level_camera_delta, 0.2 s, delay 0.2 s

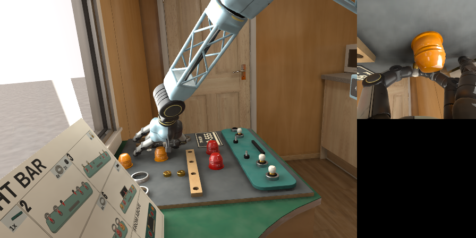R -86 347 904, -16 76 63, -99 -13 -11, 12, tips 0 -21 158, 30 107 170, 0 15 161, -30 111 167. Base. Camera 381, -2 26 97, 100 9 0

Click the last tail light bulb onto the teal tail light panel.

R500503500499500499488t500502499i500504498m500496498r500499500 B500500500
